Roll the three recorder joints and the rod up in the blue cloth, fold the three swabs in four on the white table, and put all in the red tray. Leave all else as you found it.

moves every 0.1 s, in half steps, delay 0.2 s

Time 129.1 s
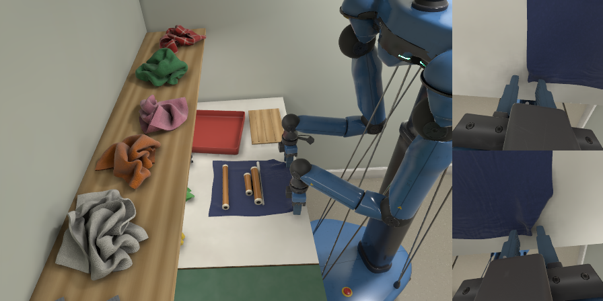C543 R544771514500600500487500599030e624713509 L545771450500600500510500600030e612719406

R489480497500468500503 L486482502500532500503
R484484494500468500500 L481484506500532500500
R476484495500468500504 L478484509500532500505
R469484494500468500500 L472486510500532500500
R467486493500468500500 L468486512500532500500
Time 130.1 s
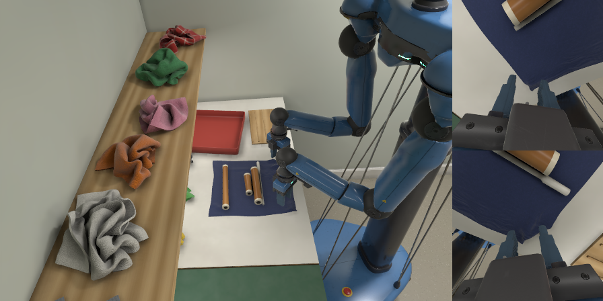C543 R531761511500600500433500574037e611717511 L532762454500600500565500576038e600717413

R456494492500470500503 L462492513501532502504
R458494492500468500500 L465496515501532502500
R460496491500468500500 L467498516500532500500
R457498490500468500500 L465500515500532500500
R452498487500466500500 L465504515500530500500
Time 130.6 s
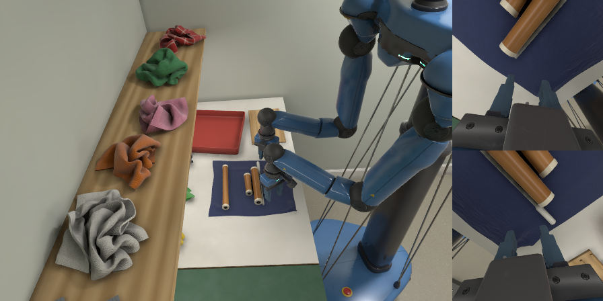C543 R517759509500600500412500547040e595719511 L521761459501600500587500550042e589714419

R448500486500466500500 L465508515500528500500
R445500485499466502500 L463510515501528502500
R447498484499466502500 L465510515501528502500
R454498486500468500500 L470510513500528500500
R466498489500468500500 L480508510500530500500
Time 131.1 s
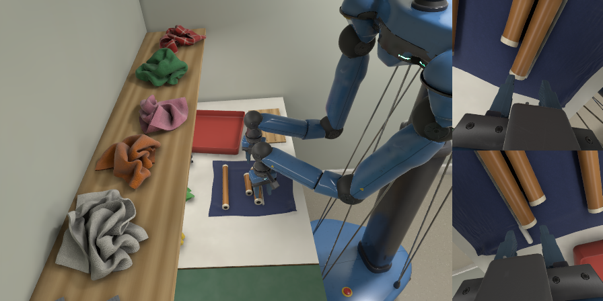C543 R504759506500600500402500519040e584718511 L512763463500600500597500526042e582711423

R477500492500468500500 L485506506501528502500
R489500497500480500500 L494502502501516502500
hold
R502498499 L500498500500500500500
hold
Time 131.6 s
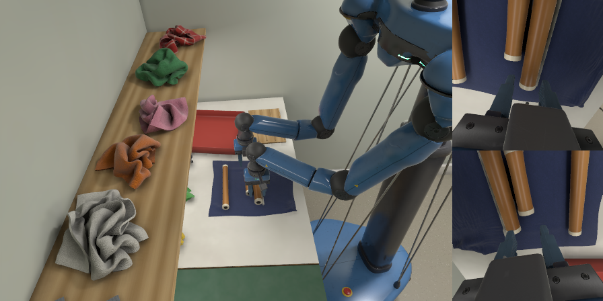C543 R497759504501600500400501495040e575717510 L507764465500600500600500505042e577709425

hold
L500506500
L502512499
L502516501
L502522501
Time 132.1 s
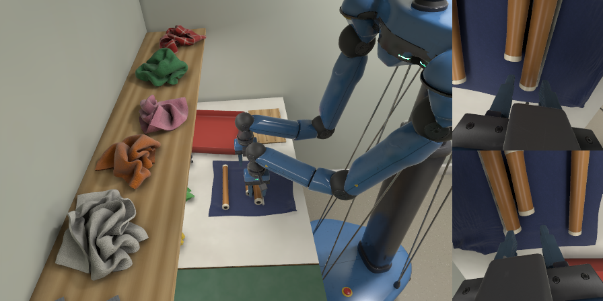C543 R498759503500600500400500495040e575717510 L507765465500600500600500505042e577709426

L502524499
L502524499
L502518499
L502512499
hold
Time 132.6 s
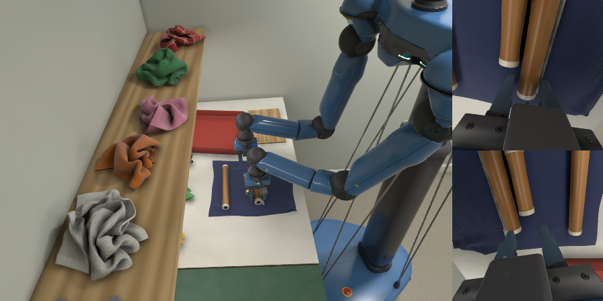C543 R498759503500600500400500495040e576717510 L508771465500600500600500505042e577709426

hold
L500500500500500500492
L500500500
hold
hold
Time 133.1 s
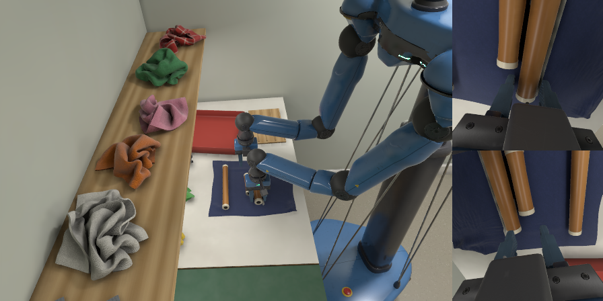C543 R498759503500600500400500495040e576717510 L508773465500600500600500505042e577709425

L500498500500500500492
L500498500500500500492
hold
hold
L501500502500500500492
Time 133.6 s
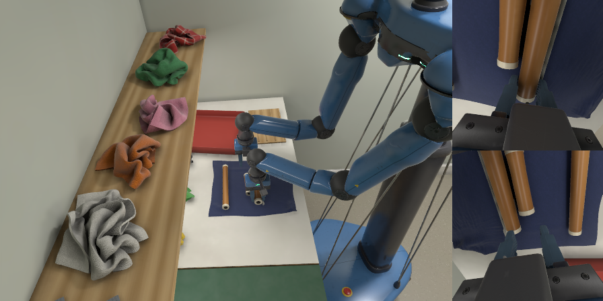C543 R498759503500600500400500495040e576717510 L508773465500600500600500505033e577709426

hold
hold
hold
L502498499
L502496499
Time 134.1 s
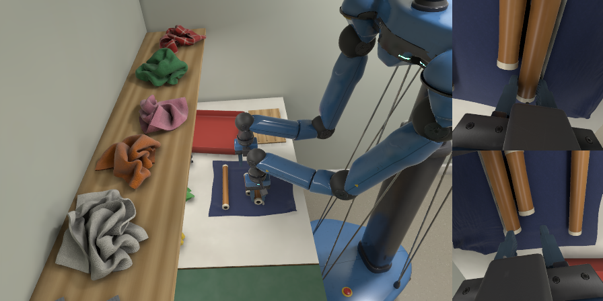C543 R498759503500600500400500495040e576717510 L508773465500600500600500505032e577709426

L502496499
L502496499
L504498501
L509498502502502499500
L513498500
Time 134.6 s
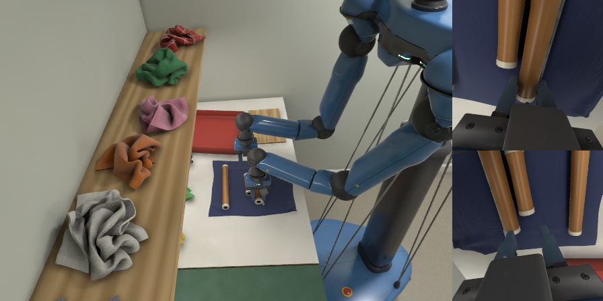C543 R498759503500600500400500495040e576717510 L508772465500600500600500505032e578709425

L515500500500502500500
L516500499
L516498499500502500500
L515498500
L513500500500502500500
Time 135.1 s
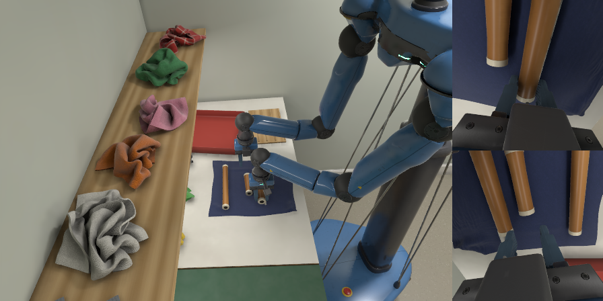C543 R498759503500600500400500495040e576717510 L512772465500600500600500503032e580710424

L511500501
L506498500500502500500
L501498498
L497498497
L496498493
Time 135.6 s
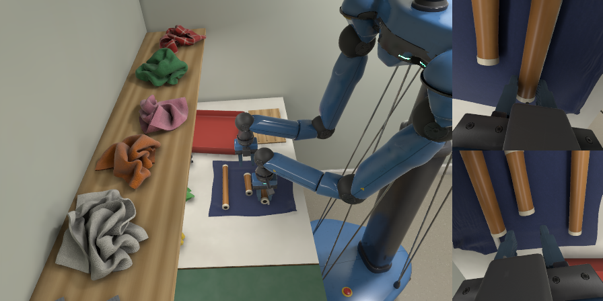C543 R498759503500600500400500495040e576717510 L515772465500600500600500502032e583712424

L495498491
L498498486
L501498481
L501500475
L502500470
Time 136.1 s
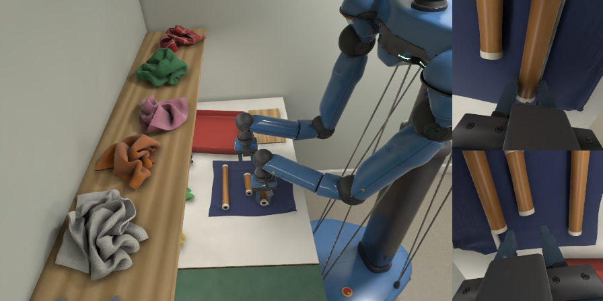C543 R498759503500600500400500495040e576717510 L514772462500600500600500502032e583712423

L501500468
L500498471
L501498477
L502500487
L500500494
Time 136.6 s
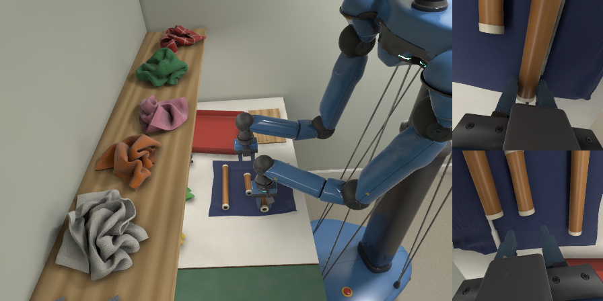C543 R498759503500600500400500495040e576717510 L514772454500600500600500502032e585713419

L499502498
hold
L500502500
hold
L500500500
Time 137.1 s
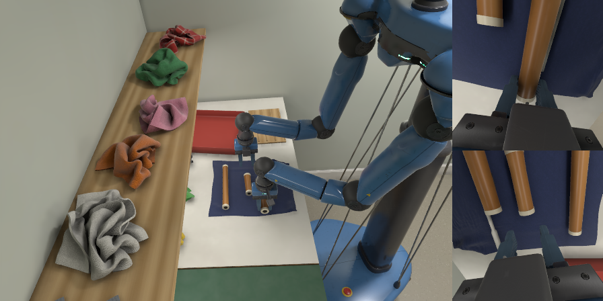C543 R498759503500600500400500495040e576717510 L514772453500600500600500502032e586714418

hold
hold
L500500500500500500510
L500500500500500500509
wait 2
L500498500
L500490500
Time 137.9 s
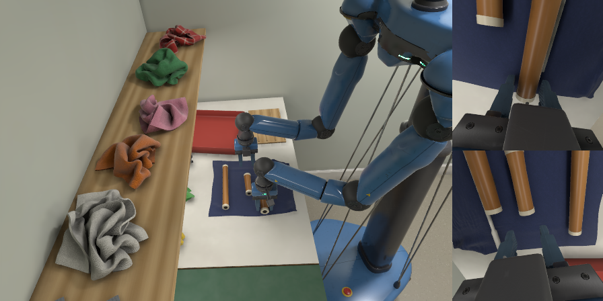C543 R498759503500600500400500495040e576717510 L514773453500600500600500502041e586714418

L502482499
L502474499
L501468498
L501470498
L504478499500500500497
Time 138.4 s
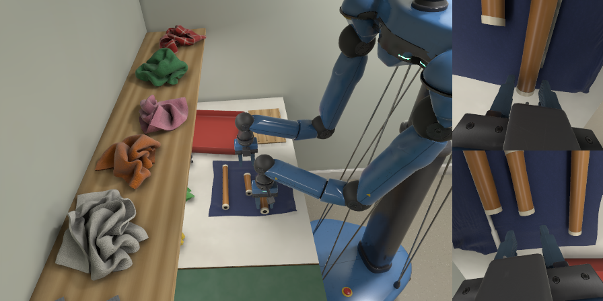C543 R498759503500600500400500495040e576717510 L514768453500600500600500502041e586714418

R500500494 L511486501
R502500485 L520492503500500500496
R502500472 L532496503
R502500464 L545498503
R502502456 L552498506
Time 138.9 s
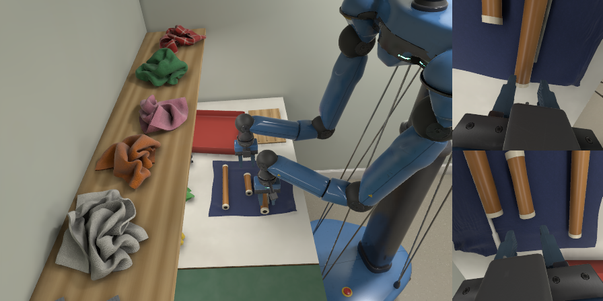C543 R498759501500600500400500495040e575717510 L517763453500600500600500502037e588714418

R502502449 L552498506502500499497
R503504447 L550498506
R501504448 L545500505
R500504452 L540504507
R502504458498498501503 L533508507
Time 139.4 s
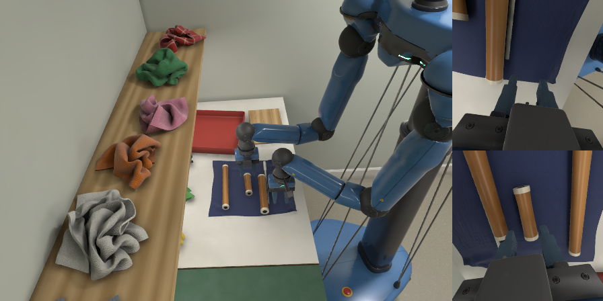C543 R498760488500600500400500495040e575717507 L531763454500600500600500502034e598717414

R504506470 L531514507
R502506479500500500500 L532518509
R500510487 L531520507
R499516496500500500503 L525520507
R499524498 L518516505
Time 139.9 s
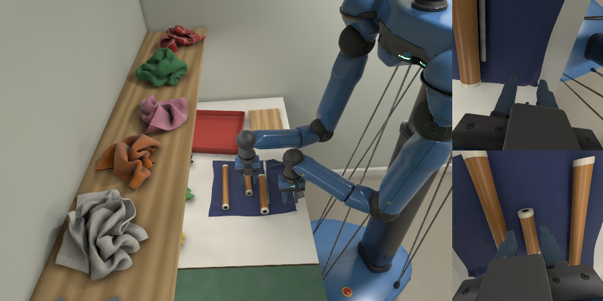C543 R498762479500600500400500494043e573716504 L541767456500600500600500502034e606718410

R499530498 L511510503
R502530499 L506504500
R502528499
R500522500 L500500500
R500516500
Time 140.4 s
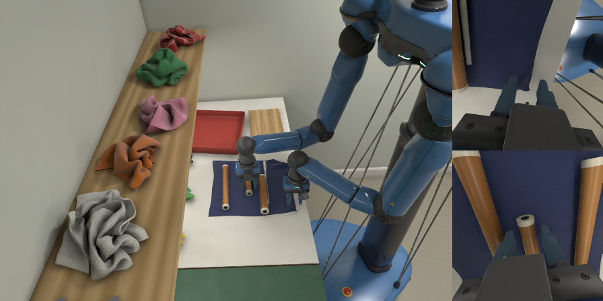C543 R498769478500600500400500494043e574716504 L544769457500600500600500502034e608718409

hold
hold
R500500500500500500493
hold
hold
hold
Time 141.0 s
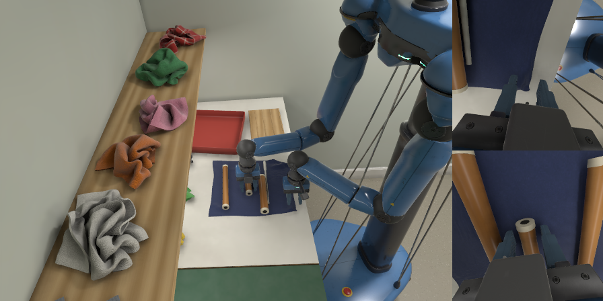C543 R498772478500600500400500494043e574716505 L544770457500600500600500502034e608718409

R500498500500500500493
hold
R500500500500500500493
hold
hold
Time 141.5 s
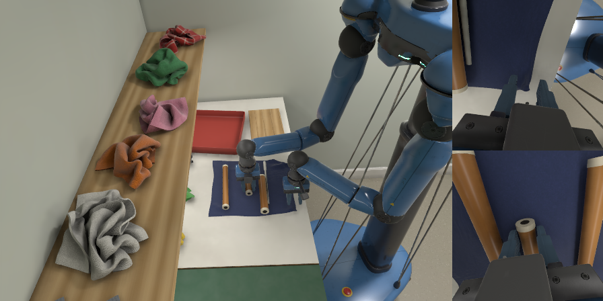C543 R498772478500600500400500494031e574716504 L544770457500600500600500502034e608718409

R502498499
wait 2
R500500500
hold
R501496502
R501494504
R502492508
R503492512
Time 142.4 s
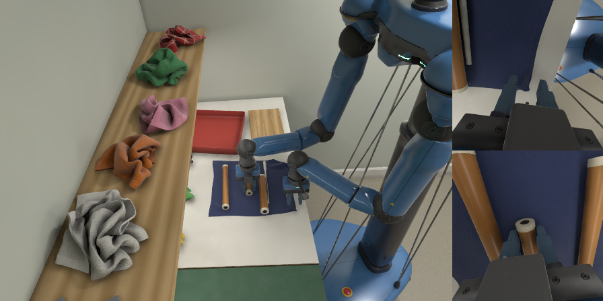C543 R499772479500600500400500494030e574716505 L544770457500600500600500502034e608718409

R503494518
R505496524500502500500
R504498534
R504498543500502500500
R506498548
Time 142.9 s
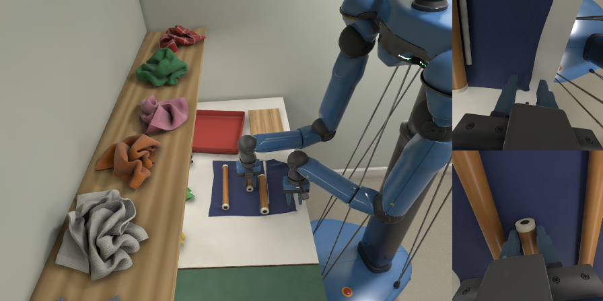C543 R500770483500600500400500495030e576717506 L544770457500600500600500502034e608718409

R504498549501502502500
R506500548502504501500
R507500544
R508498535500502500500
R510498528
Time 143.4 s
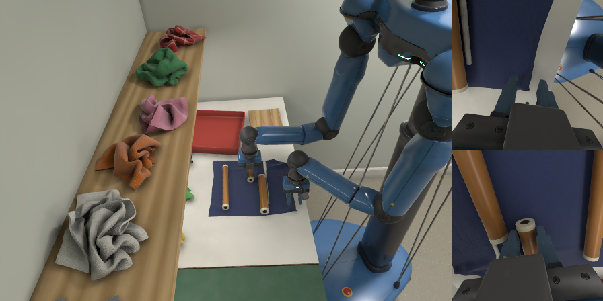C543 R501770496500600500400500497030e580718509 L544770457500600500600500502034e608718409

R516500518
R522500512
R528500510
R531502507
R526502505
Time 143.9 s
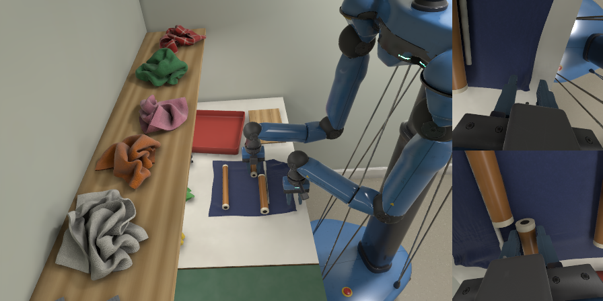C543 R505770502500600500400500498030e584718510 L544770457500600500600500502034e608718409

R518500505
R509500502
hold
R500500500
hold
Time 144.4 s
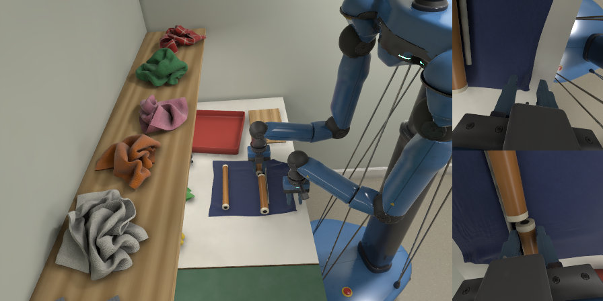C543 R511771504500600500400500498030e590719511 L544770457500600500600500502034e608718409

hold
R504500499
R508502500
R510502499
R510502499
R507502496
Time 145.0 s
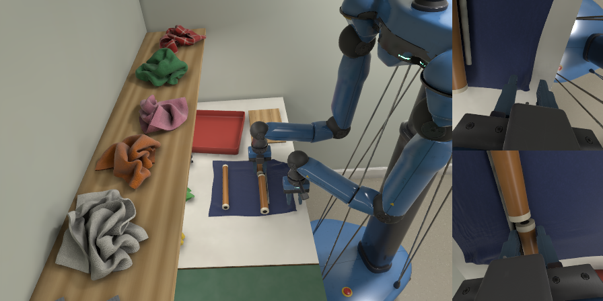C543 R512771504500600500400500498030e591719511 L544770457500600500600500502034e608718409

R503500495
R500500494
hold
R499502498
R499502498
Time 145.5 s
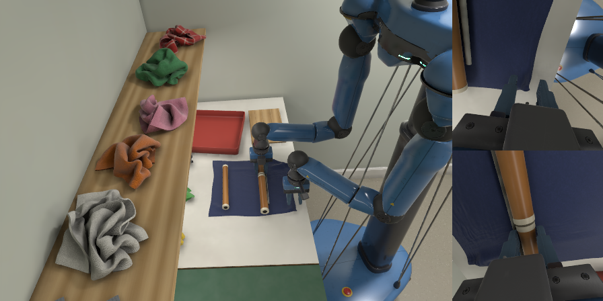C543 R513772502500600500400500498030e592719511 L544770457500600500600500502034e608718409

R502502499
R502500499500500500510
R500500500500500500508
hold
hold
